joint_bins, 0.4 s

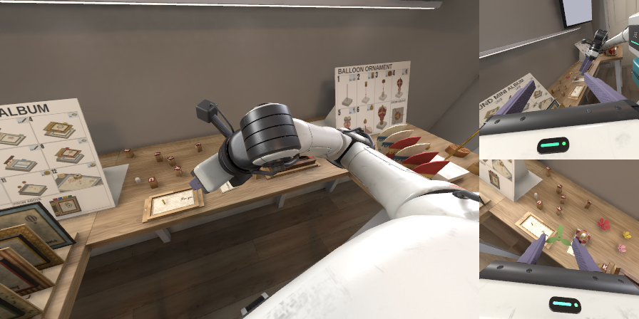R joints 67 38 -56 141 -127 105 66, 426 -101 110, 61 19 -77, 31 -95 1, 69. L joints 12 44 45 111 -55 93 -46, 375 318 280, 42 -90 -7, -89 -40 -21, 128. Torso joints 200. Base. Head -29 42. Camera 143 -40 416, 65 -36 -67, -48 -88 0

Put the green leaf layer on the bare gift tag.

169 84 53 117 112 116 190 132 128 128 128 128 128 128 128 255 128 128 128 128 128 128
